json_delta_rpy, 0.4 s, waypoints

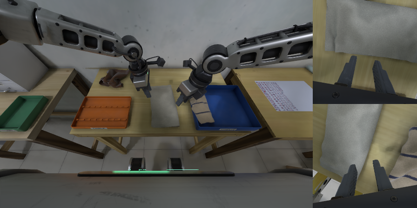R 375 -113 73, 1 23 -97, 56 -81 -18, 32. L 434 36 69, 0 -21 -98, -100 0 0, 32. Base. Head 0 56. Camera 111 0 446, 56 0 -83, 0 -100 0

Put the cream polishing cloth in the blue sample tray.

{"right": {"position": {"x": 17.0, "y": 10.4, "z": -8.6}, "rotation": {"roll": 0.5, "pitch": -7.4, "yaw": 25.6}}, "left": {"position": {"x": -9.2, "y": -9.6, "z": -6.9}}, "head": {"pan": -0.1, "tilt": -0.1}}
